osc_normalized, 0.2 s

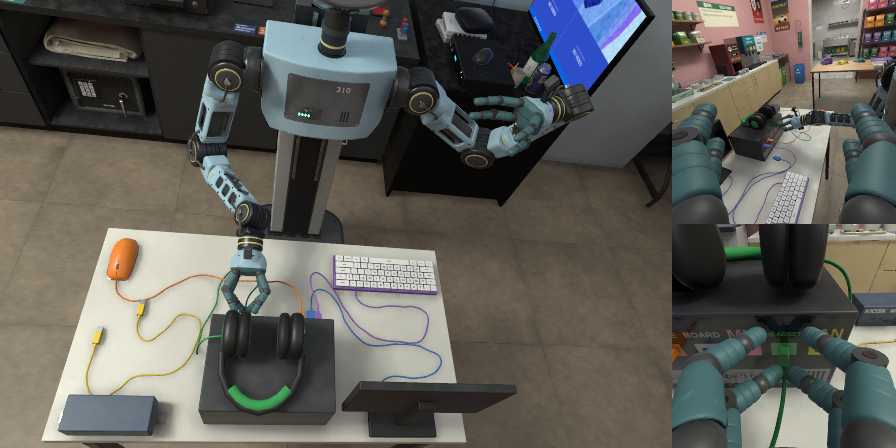R 572 -153 111, 96 1 -29, 0 -100 -1, 29, tips 19 -23 132, 19 23 131, -19 8 126, -19 -8 126. L 292 344 484, 40 -91 -7, -91 -39 -15, 112, tips 19 66 131, 19 -66 131, -19 -66 131, -19 66 131. Base. Camera 982 -114 1084, -56 15 -82, 2 99 17

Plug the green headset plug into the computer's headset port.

[0.000, 0.000, 0.011, 0.000, 0.000, 0.000, 0.47, 0.000, 0.000, 0.000, 0.000, 0.000, 0.000, 0.000, 0.000, 0.000, 0.000, 0.000, 0.000, 0.000, 0.000, 0.000, 0.000, 0.000, 0.000, -1.00, 0.000, 0.000, 0.000, 0.000, 0.000, 0.000, 0.000, 0.000, 0.000, 0.000, 0.000, 0.000, 0.000, 0.000, 0.000]
